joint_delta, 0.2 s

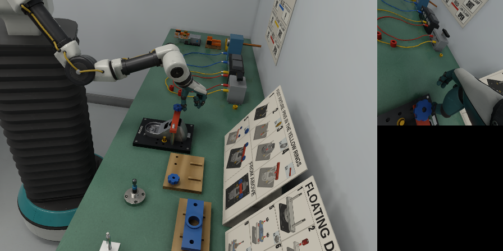R joints 29 21 79 34 -75 -25, 572 -344 932, -1 -1 -100, 93 36 -1, 45, tips 15 17 124, 24 77 125, 6 78 126, -10 40 66, -21 39 59. Torso joints 442. Base. Camera 278 -1220 1511, 26 77 -59, 96 -25 10

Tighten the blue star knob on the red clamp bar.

R504557488682416271501t500498500i500500500m500501500r500500500l499500499 B500500500
